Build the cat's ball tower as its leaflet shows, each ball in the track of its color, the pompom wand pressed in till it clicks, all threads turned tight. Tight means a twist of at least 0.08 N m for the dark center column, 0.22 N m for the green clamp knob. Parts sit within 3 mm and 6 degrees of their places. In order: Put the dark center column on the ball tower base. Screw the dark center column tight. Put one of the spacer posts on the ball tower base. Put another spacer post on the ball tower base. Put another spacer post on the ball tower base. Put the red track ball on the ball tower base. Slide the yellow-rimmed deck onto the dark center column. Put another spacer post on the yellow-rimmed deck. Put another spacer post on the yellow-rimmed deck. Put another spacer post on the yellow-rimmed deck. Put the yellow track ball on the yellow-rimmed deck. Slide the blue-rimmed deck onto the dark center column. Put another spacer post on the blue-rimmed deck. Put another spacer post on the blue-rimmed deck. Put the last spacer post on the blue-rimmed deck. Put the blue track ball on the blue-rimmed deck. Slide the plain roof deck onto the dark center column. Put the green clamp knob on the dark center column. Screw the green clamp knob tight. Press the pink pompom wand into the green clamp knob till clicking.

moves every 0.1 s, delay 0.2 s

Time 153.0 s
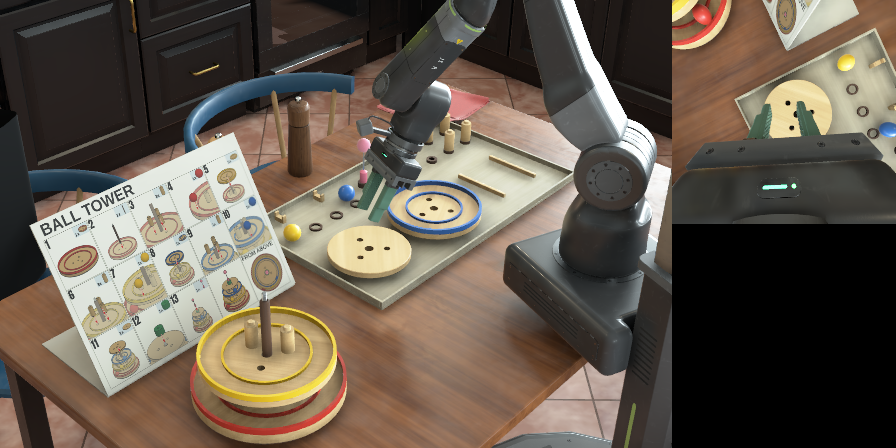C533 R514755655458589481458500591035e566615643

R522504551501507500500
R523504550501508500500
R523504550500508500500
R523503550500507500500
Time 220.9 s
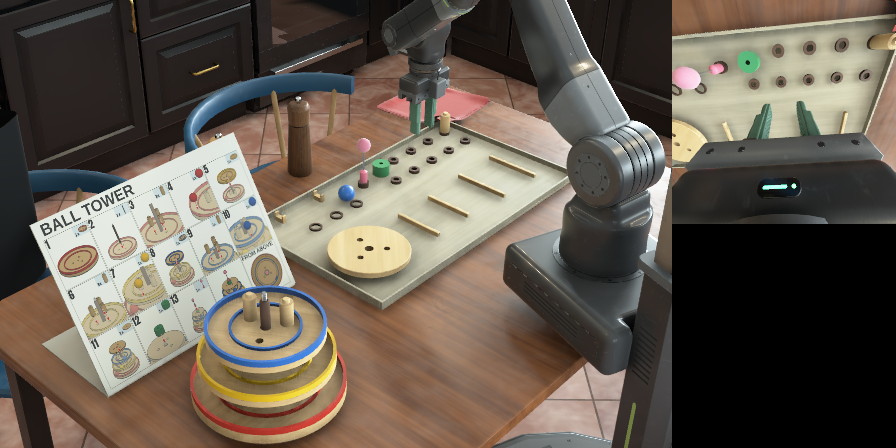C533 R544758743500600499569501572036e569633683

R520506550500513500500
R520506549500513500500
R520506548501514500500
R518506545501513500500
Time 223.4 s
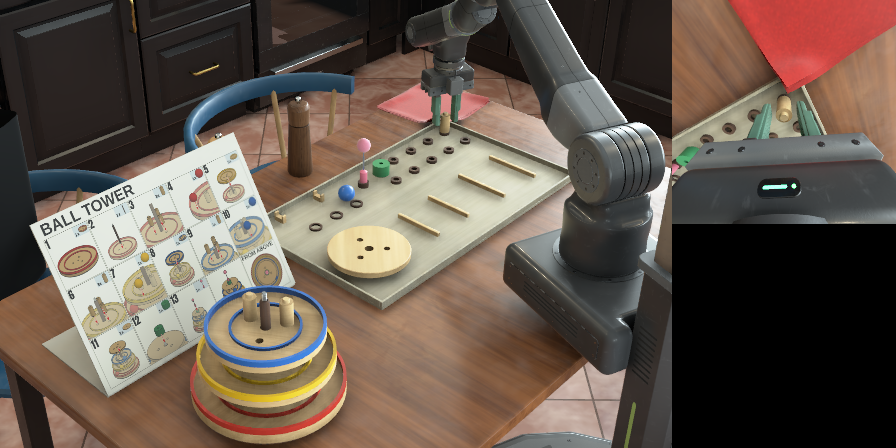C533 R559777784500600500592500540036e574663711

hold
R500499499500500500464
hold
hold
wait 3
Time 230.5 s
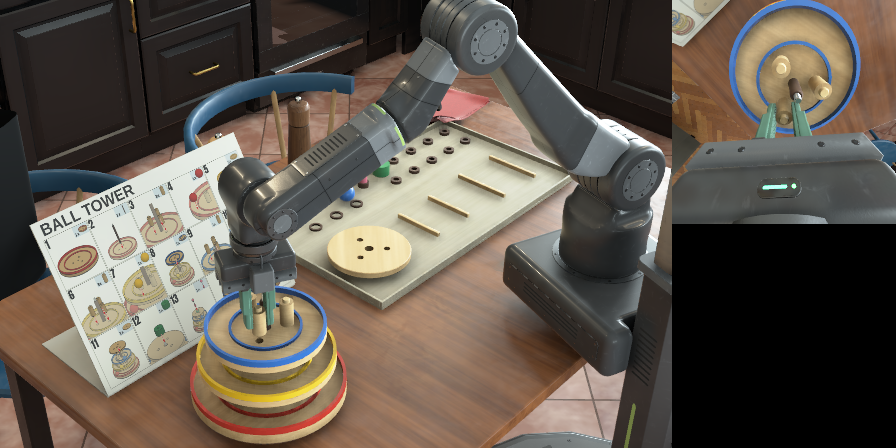C533 R471744560500600500594500535021e546636584

R501507500
R501504501
hold
hold
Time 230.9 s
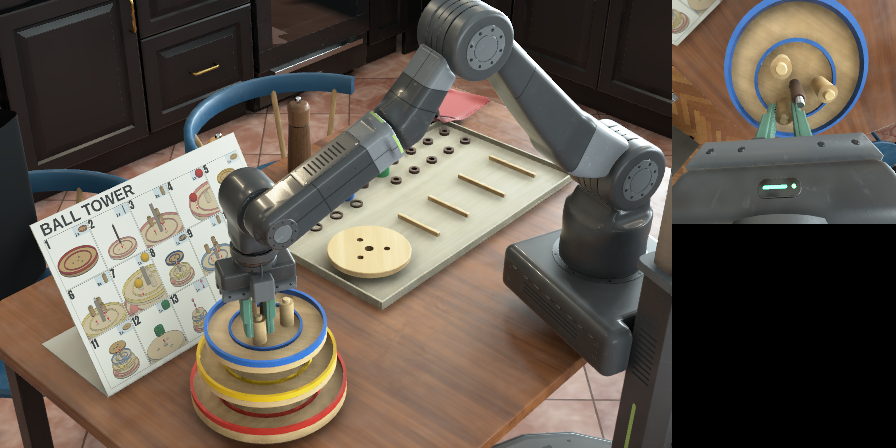C533 R471748559500600500594500535021e544637583

R500500501500500500510
hold
hold
hold
R501492501
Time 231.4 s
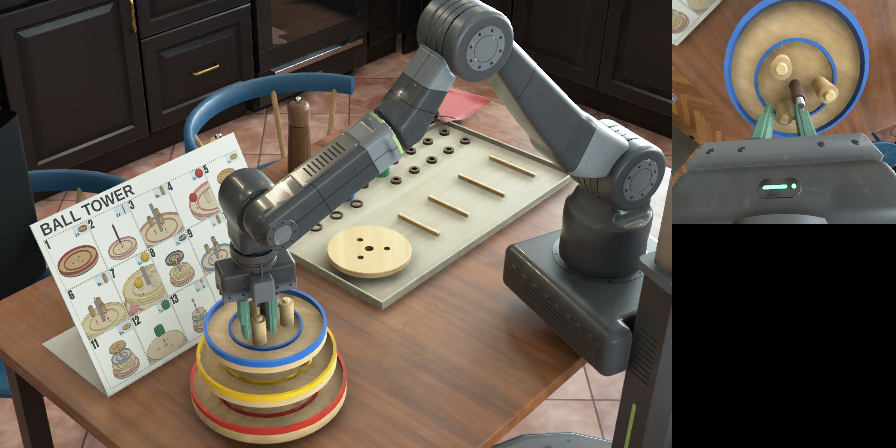C533 R470748559500600500594500535031e544638583

R501478501
R501465501500496500516
R501459501500490500500
R503464508500486500500
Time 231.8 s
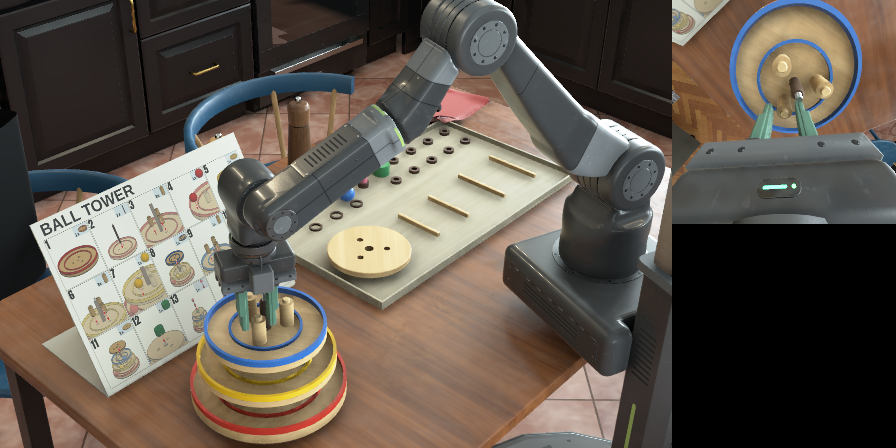C533 R470742559500600500594500535041e546636584

R505476520500483500500
R508491533500481500500
R510503542500481500500
R511510547500481499500
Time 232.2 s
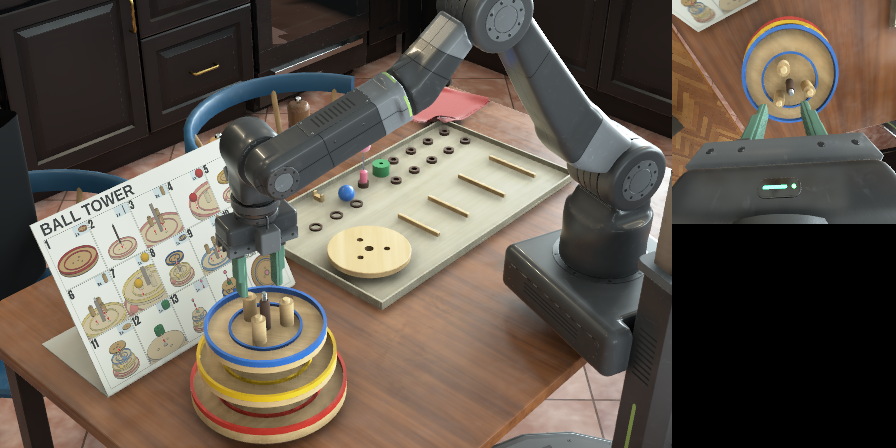C533 R472730565500600500583500555047e551629588

R512512548501481499500
R512512548501481500500
R512512548500481500500
R512512549500481500500
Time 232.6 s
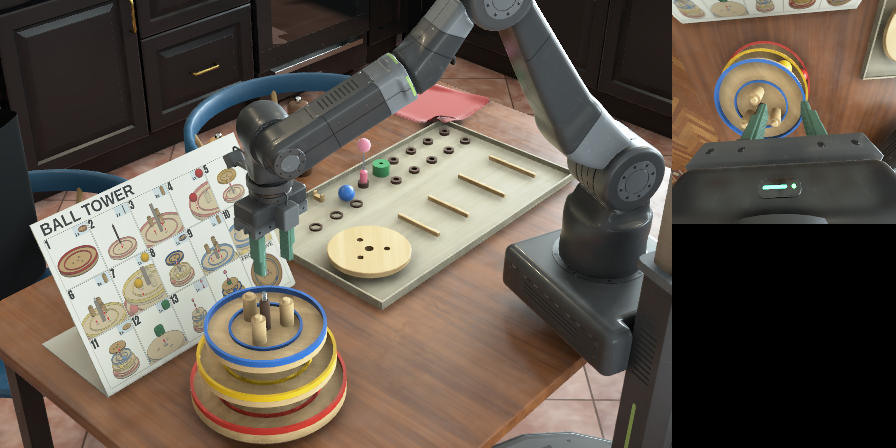C533 R476734584500600500564500577047e552625597

R511512548500480500500
R512512548500480500500
R512512548501481500500
R512512548501481500500
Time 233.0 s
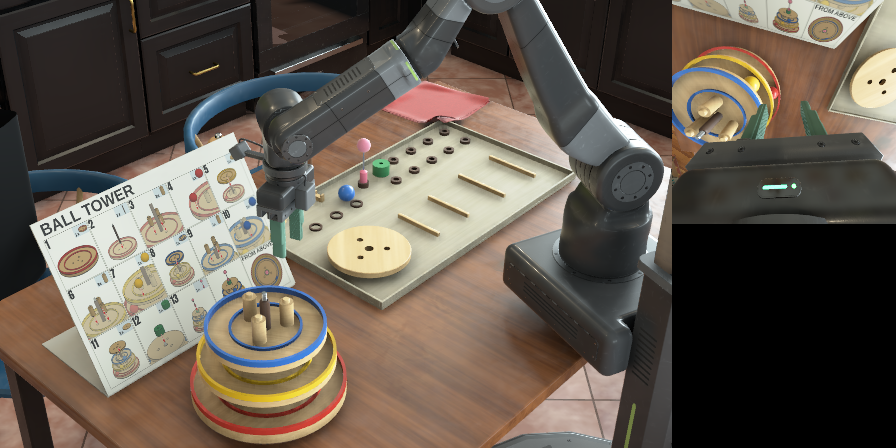C533 R480739605500600499539500592047e553623606

R512512548500481500500
R512512548500481500500
R512512548501481500500
R512512547501481500500
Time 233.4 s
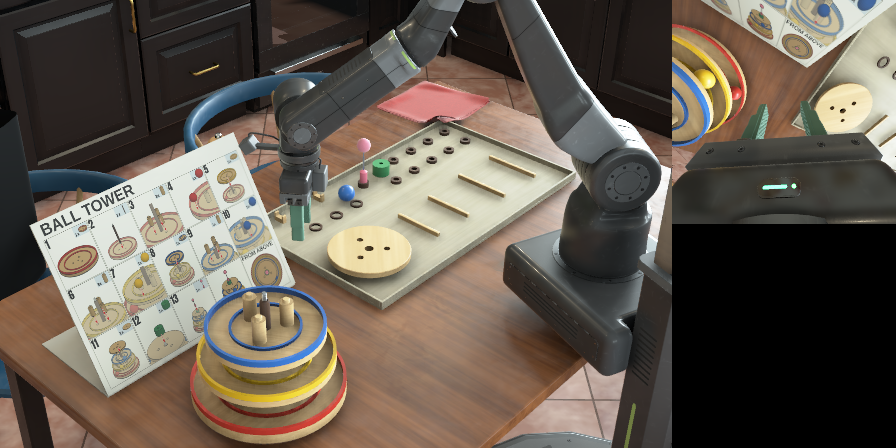C533 R485745626500600499512501599047e551622615

R512512547500481500500
R512512548500481500500
R512512548501481500500
R512512547501481500500
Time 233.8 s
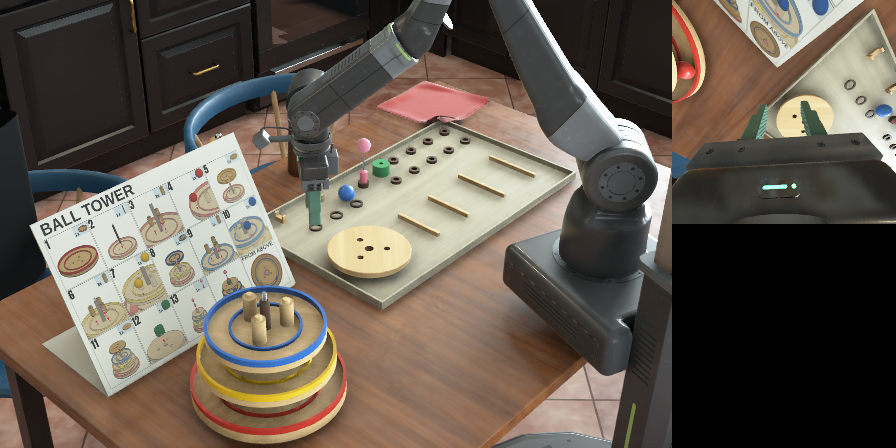C533 R489750646500600499483501599047e549624625

R512512547501481500500
R512512548500480500500
R512512547500480500500
R511511547501481501500
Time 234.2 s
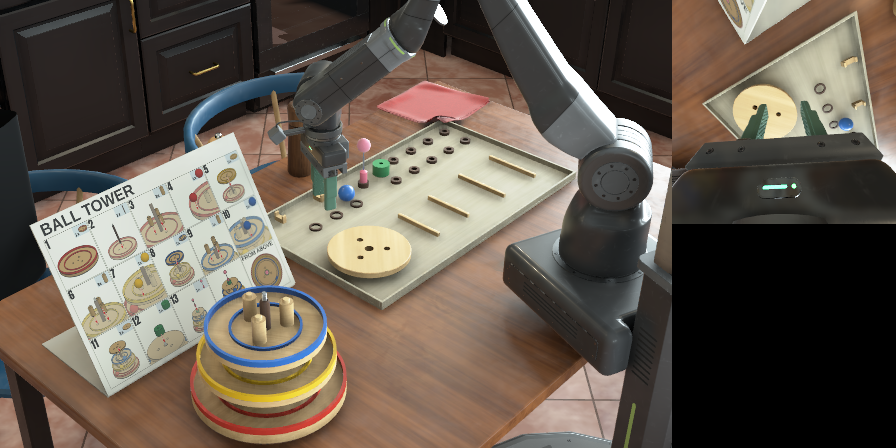C533 R494756667500600500456500590047e547627637

R512511547501481501500
R512512547501481500500
R512512547501481500500
R512511547500481500500
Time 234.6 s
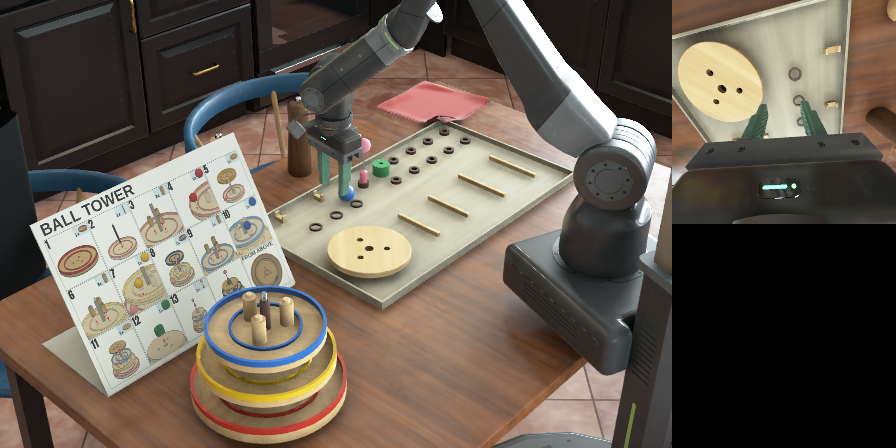C533 R498761688500600500432500573047e545631649

R512511546500481500500
R510512538501485500500
R507514523501491500500
R503511510501495500500
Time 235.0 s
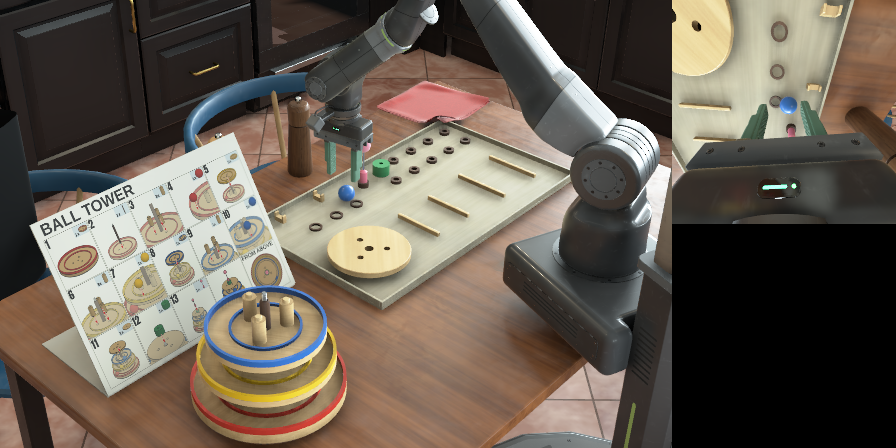C533 R502767708500600499415500552047e545638662

R502505503
hold
R501499499
hold
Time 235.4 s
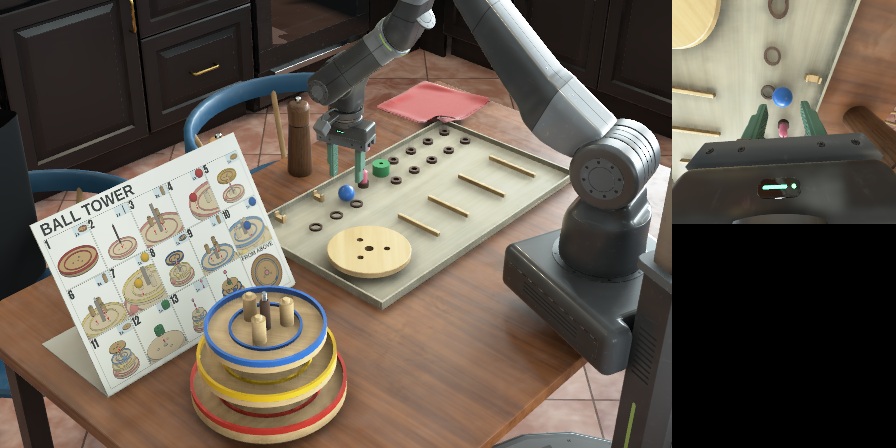C533 R503771712500600500411500546047e543642667

hold
hold
R501499499
R502499498
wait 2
R501499500
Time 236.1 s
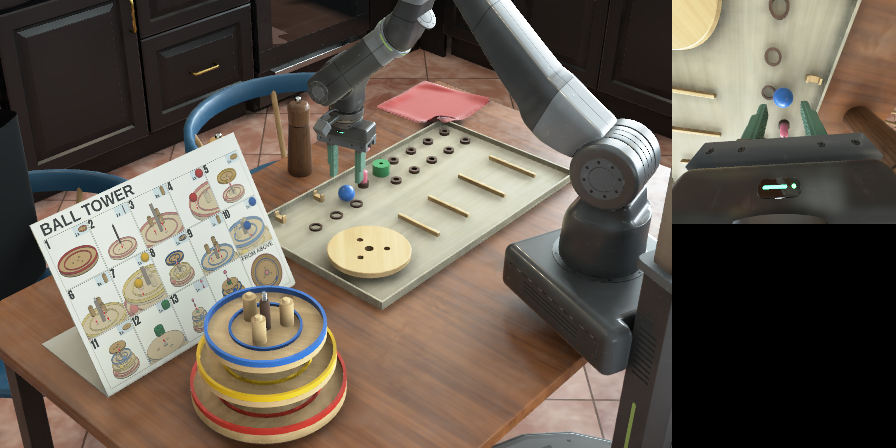C533 R503771712500600500411500546047e543641667

R501501500
R501513499
R500524498499500501500
R500525498
R501518499
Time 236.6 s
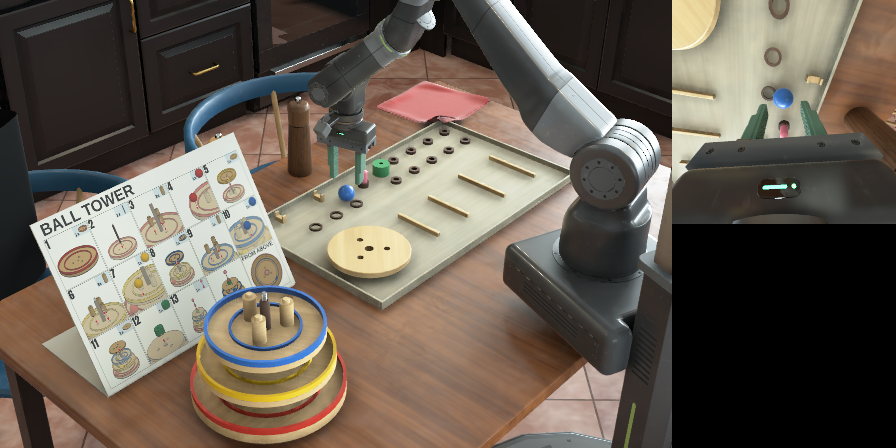C533 R503773712500600500411500546047e542643667

R501509500
R501502500
hold
R501498499500500500460
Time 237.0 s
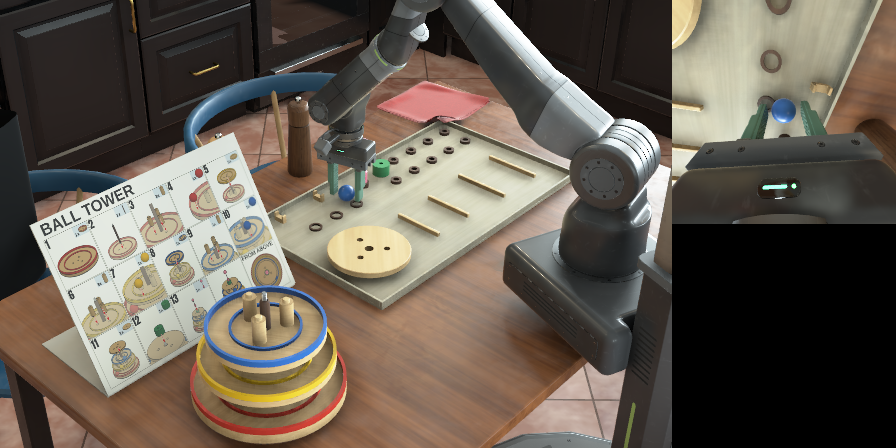C533 R503782711500600499411500546047e539648670

R501499500500500500460
R501499500500500500460
hold
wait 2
R501499499500500500461
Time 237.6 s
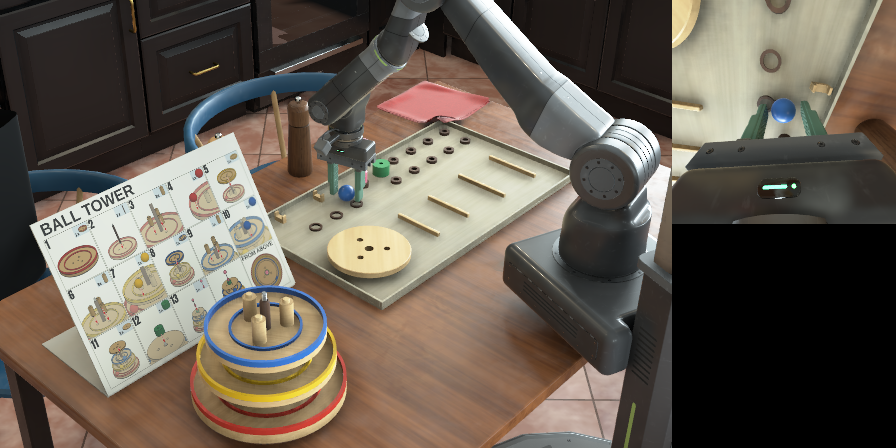C533 R503781712500600499411500546047e539648670

hold
R501497500
R501489500
R500479498
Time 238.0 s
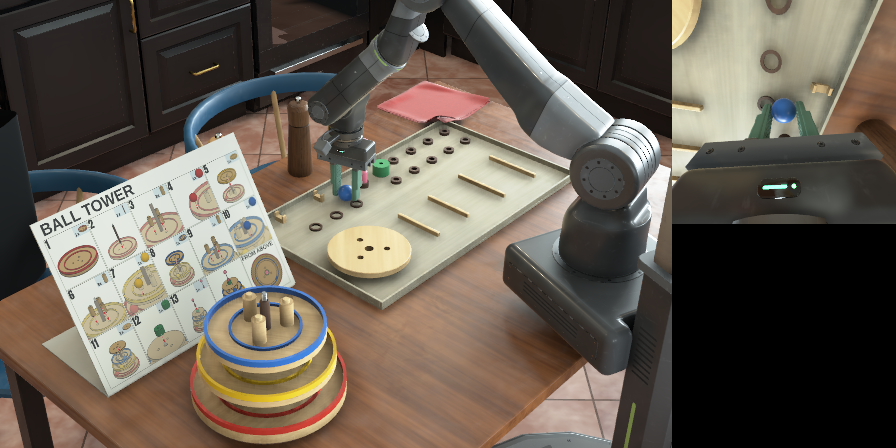C533 R503781711500600499411500546033e539648670

R497474486
R492475472500499500500
R487479460
R485483454500499500500
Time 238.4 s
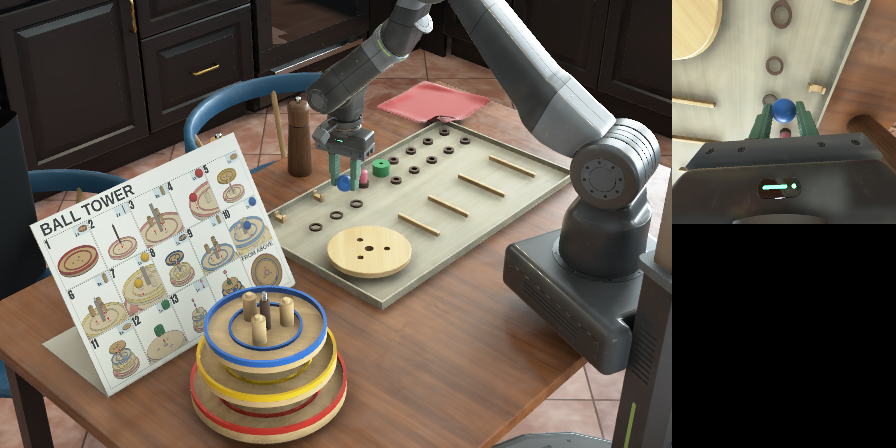C533 R502773708500600499411500546033e542643666

R485485451500499500500
R485485451500499500500
R484485451
R484485451499499500500
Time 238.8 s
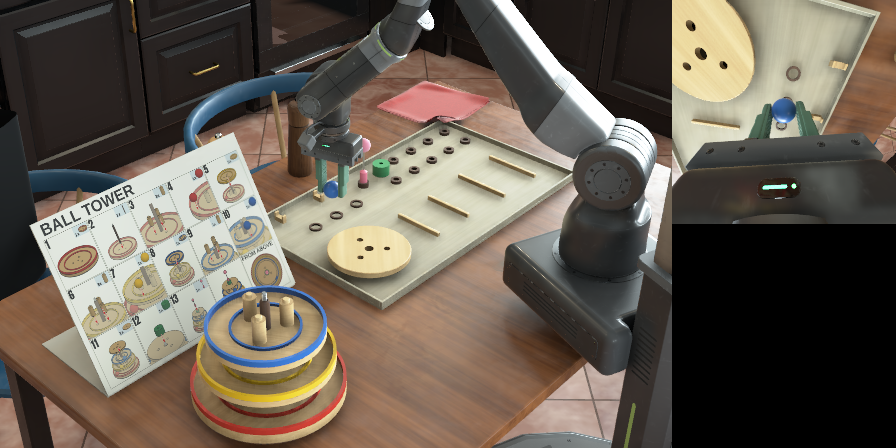C533 R495766688500600500411500545033e542636653

R485486451
R485485451500499500500
R484485451500498500500
R484485451
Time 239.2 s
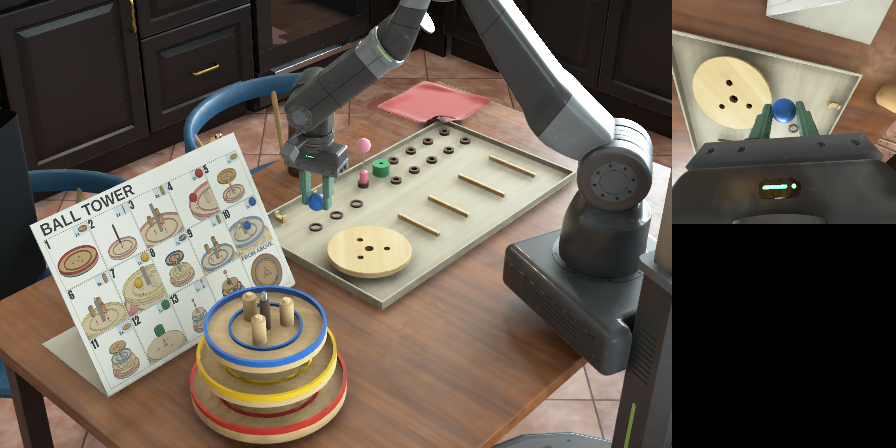C533 R489760667500600500410500544033e542631640

R485485451
R485485451499499501500
R484486452
R484486452500499500500
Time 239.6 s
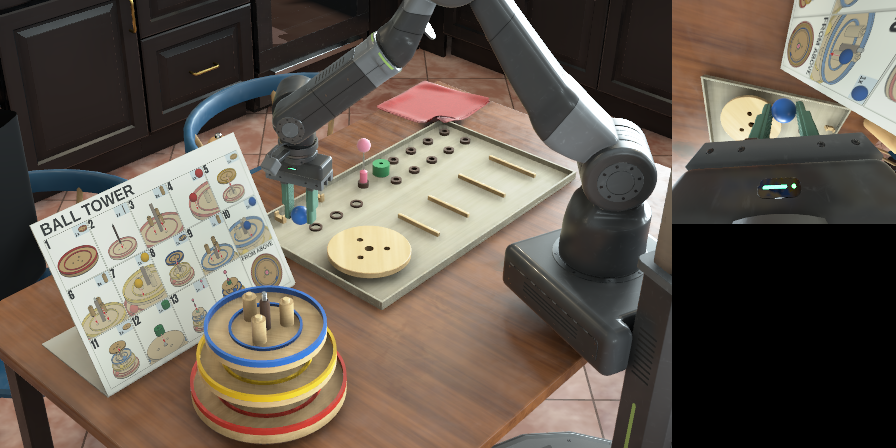C533 R482754645500600500409500542033e543628627

R484485451500499500500
R484485451499499500500
R484485452499499500500
R484486452500499500500
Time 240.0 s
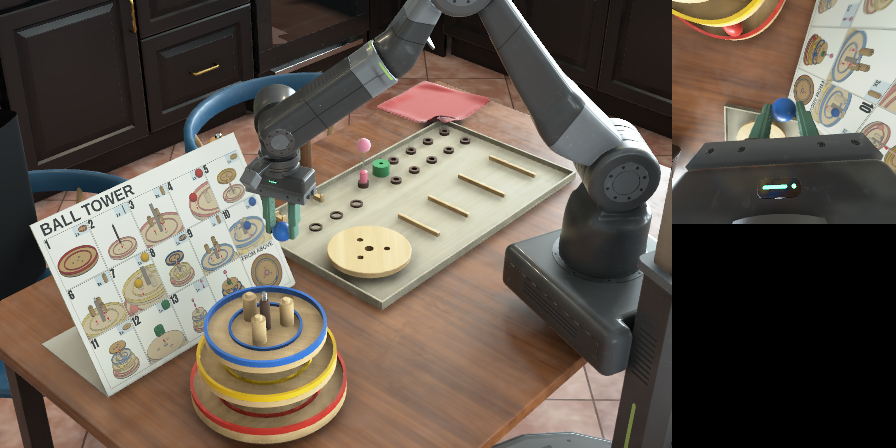C533 R475748624500600500409500541033e544628616

R484485452500499500500
R485486452
R485486452499498500500
R485488453
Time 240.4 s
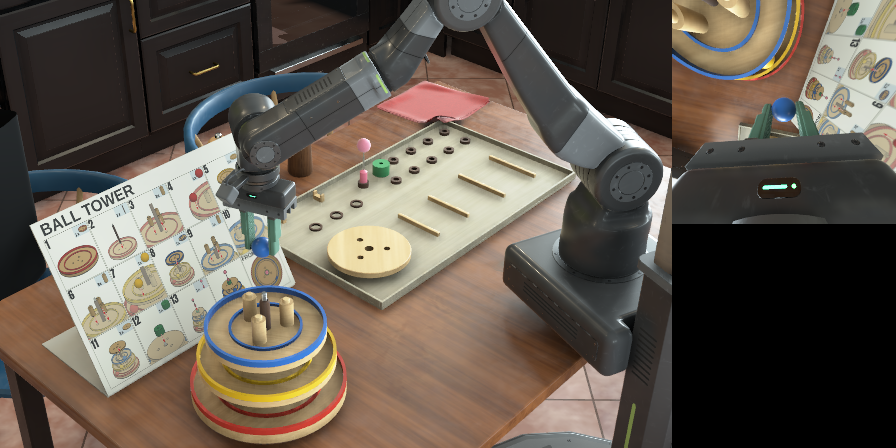C533 R468741603500600501408500539033e544629606

R487499460
R490512469500499501500
R494518483
R498518495
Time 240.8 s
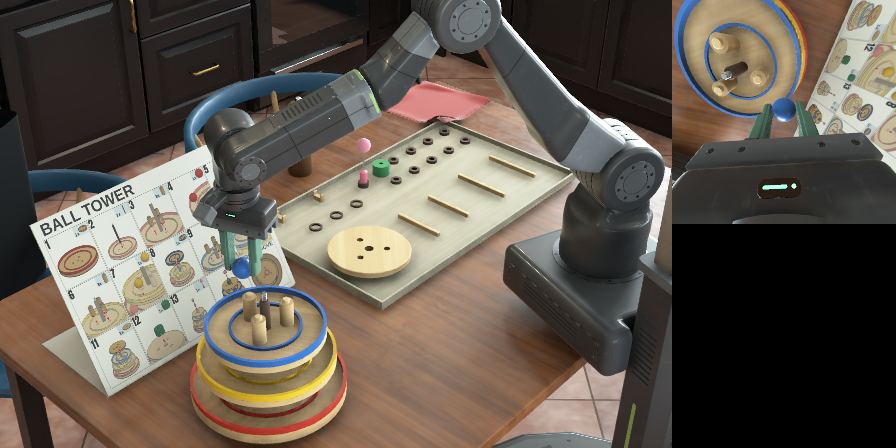C533 R462739585501600500407500538033e542633597

R501512501499500500500
hold
hold
hold
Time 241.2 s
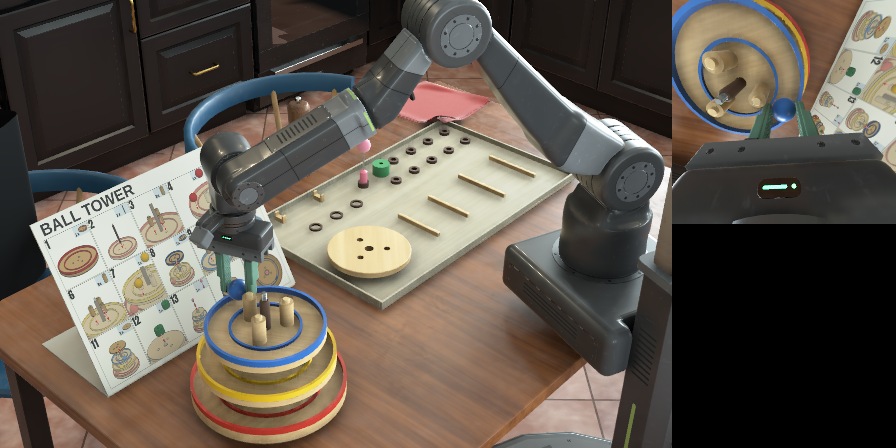C533 R461746582500600500407500537033e539638594

hold
hold
R500500501
hold
hold
R501499501
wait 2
R502502501
R502506501
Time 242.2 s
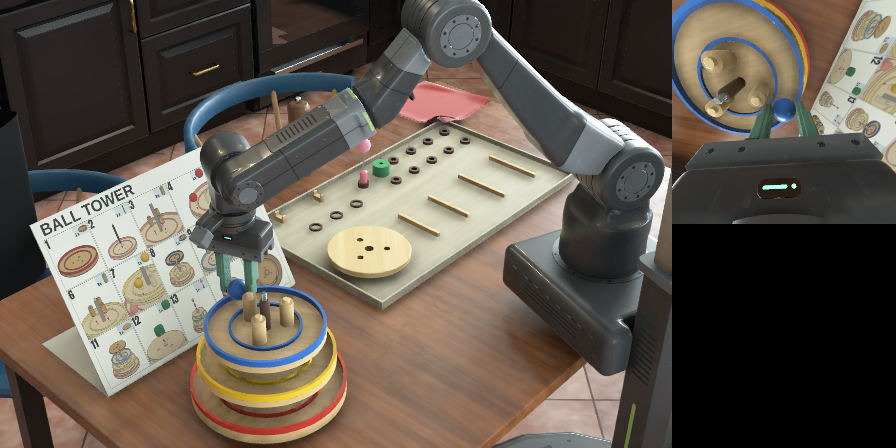C533 R461746582500600500407500537033e539638594

R502507501
R501506501
hold
hold
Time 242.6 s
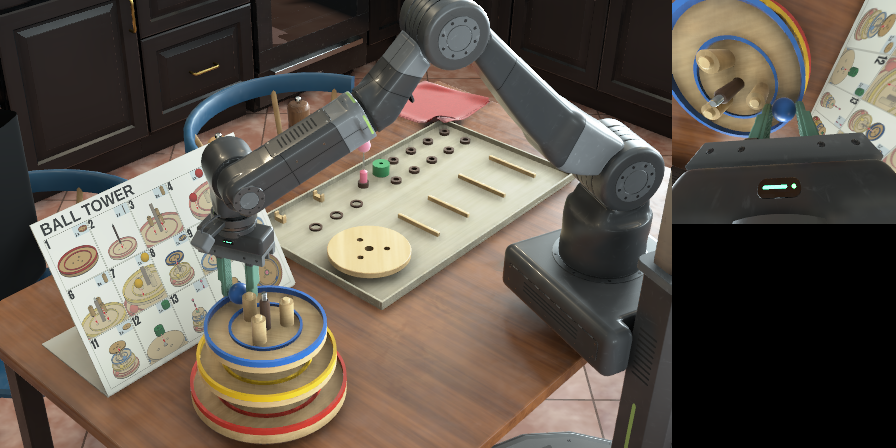C533 R461748582500600500407500537033e538638594

hold
R501499500500500500510
hold
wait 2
R501500501
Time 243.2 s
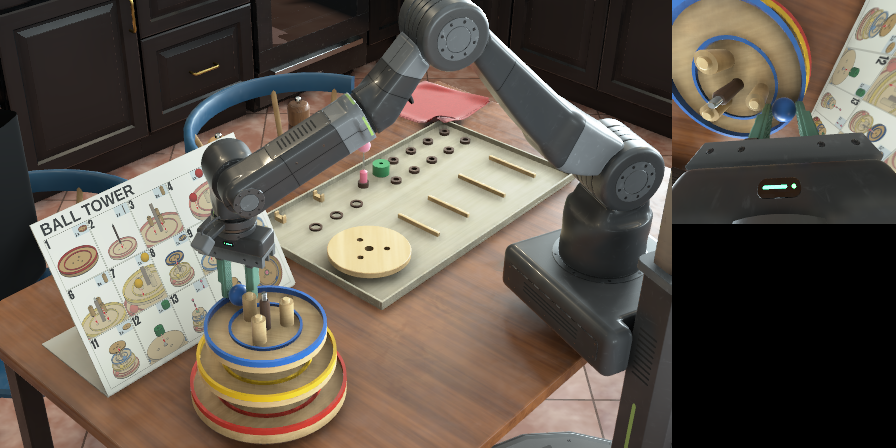C533 R461749582500600500407500537041e538639594

hold
R501492501500500500540
R501479500500500500540
R503471502499508499540
R505473504497522496527
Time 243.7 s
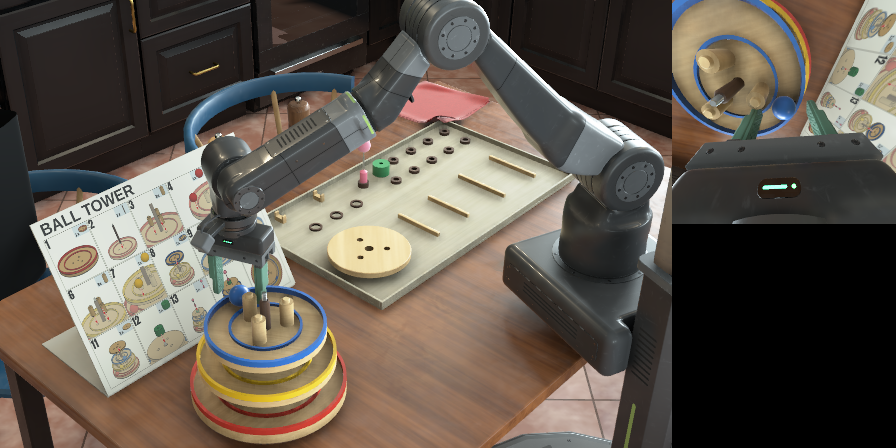C533 R461747582500600500407500537075e538638594

R510484510495533493500
R516497518495537492500
R520505524495537492500
R522507525495537491500
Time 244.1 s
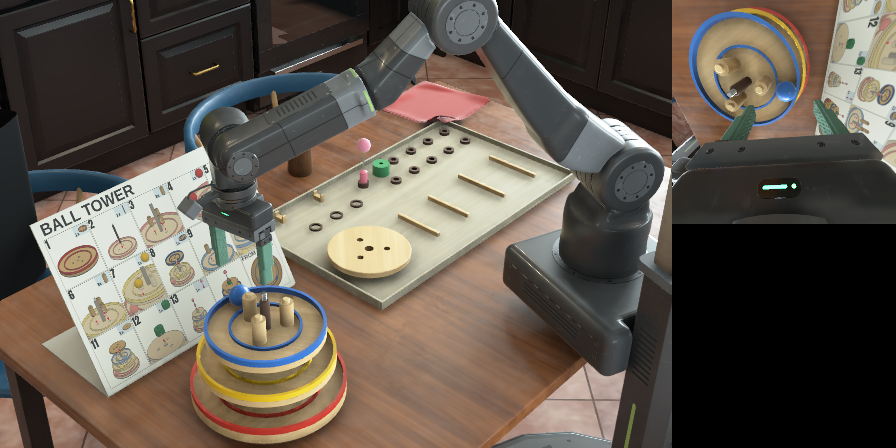C533 R464738585506600494426509567095e541634597

R521507524496537490500
R521507524496537490500
R521507524496537490500
R521506524496537490500
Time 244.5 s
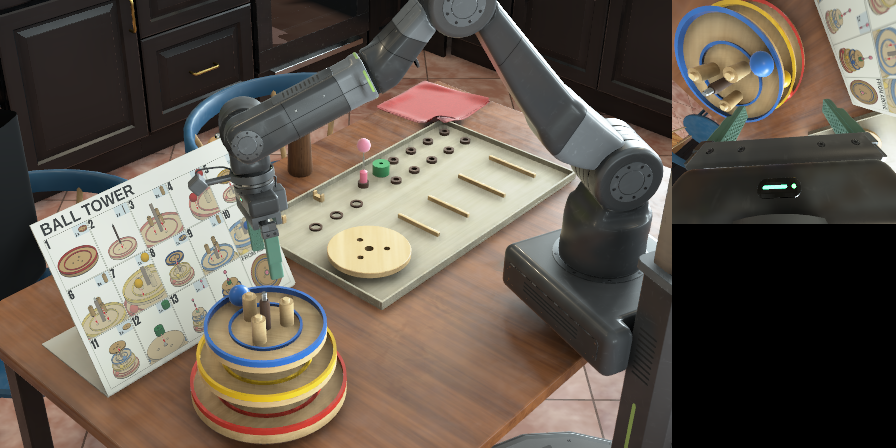C533 R473741595513598482475521595110e542631606

R520506524496537489500
R520507524496536488500
R520507524496536488500
R520506524496536487500
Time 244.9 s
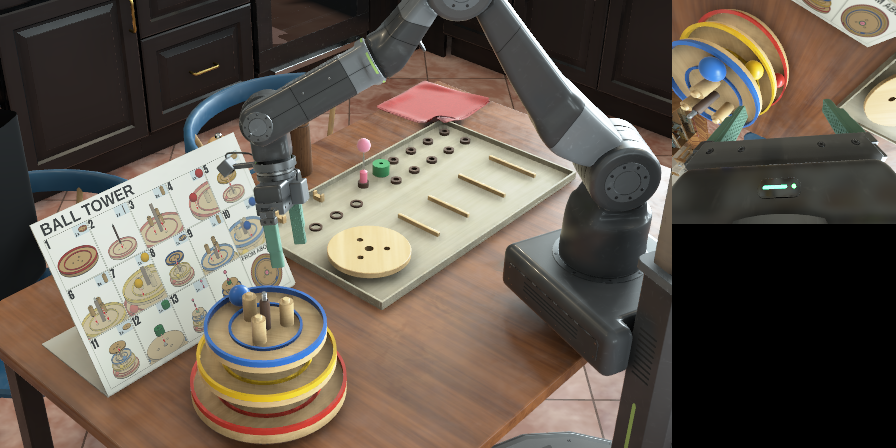C533 R481744606515594469532525591110e543629615

R519506524496536487500
R519507523496535487500
R519506523495535486500
R519506524494535486500
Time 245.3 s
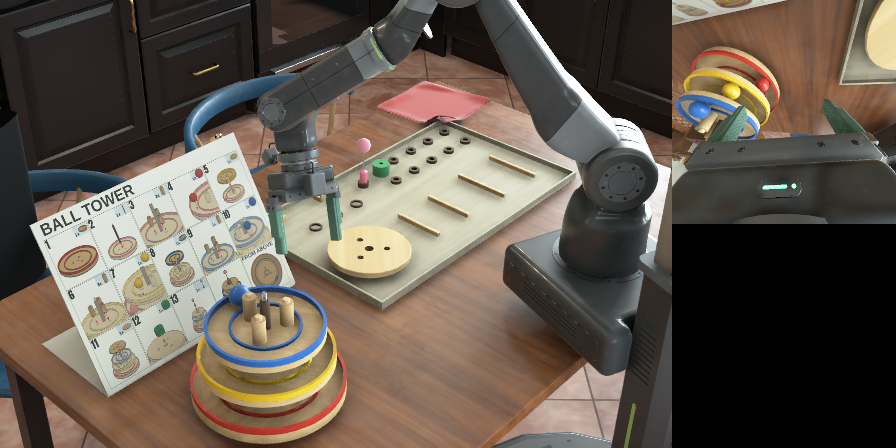C533 R489748616512589456579519559110e544627624

R519506524494535485500
R519506524494535485500
R518506524493534485500
R518506524493534485500
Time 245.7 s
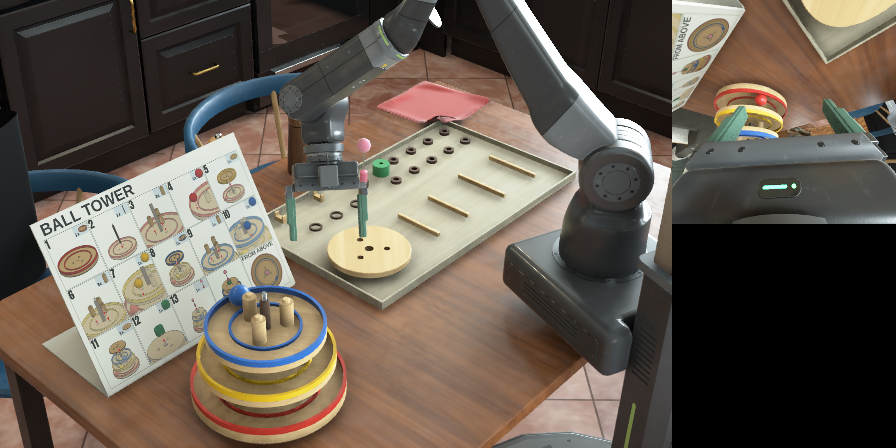C533 R497750627504583444600501510110e546627634

R518507524492534484500
R518506524491534484500
R518506525490533484500
R518506525490533484500
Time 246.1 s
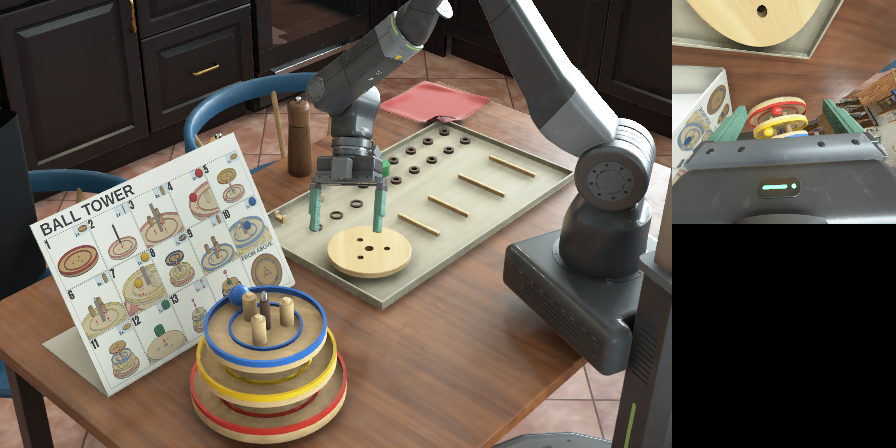C533 R504753637492577436589477461110e548627645

R517506525489533484500
R518506525488532484500
R518506525487532484500
R517506525486532485500
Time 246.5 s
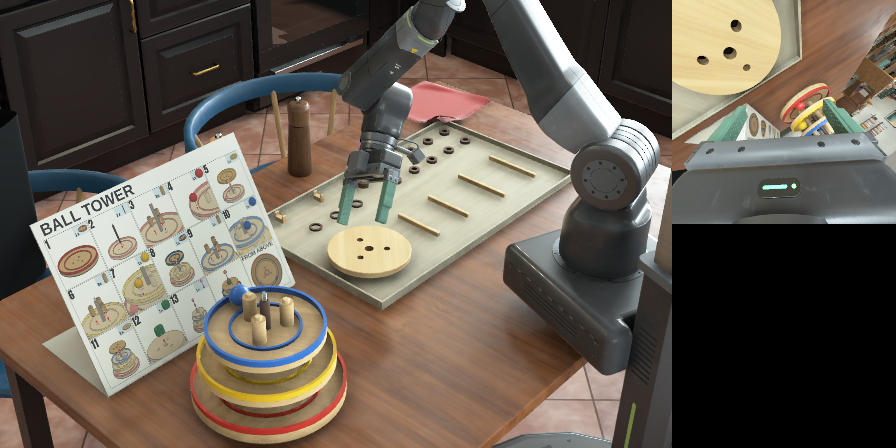C533 R511756648477570432551450430110e552629658

R517506526486532485500
R518506526485531485500
R517506525484531486500
R516507525483530486500
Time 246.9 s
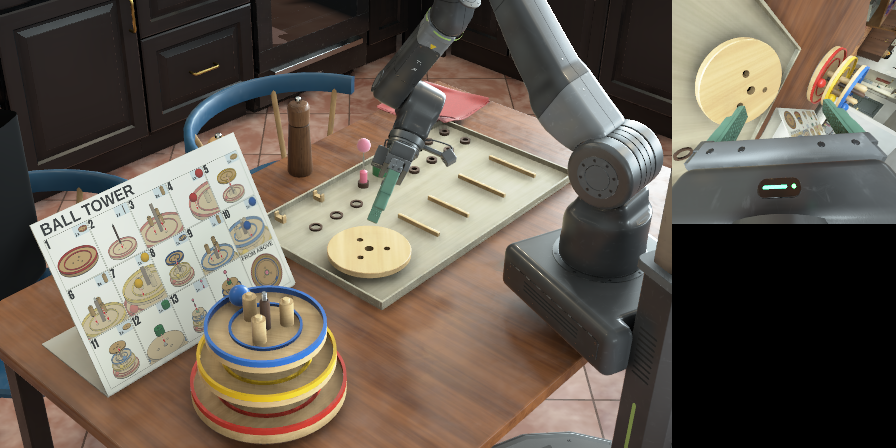C533 R518759660460563434502428430110e557632671

R514509521485524489500
R509511513491515493500
R505510505496507497500
R502505501
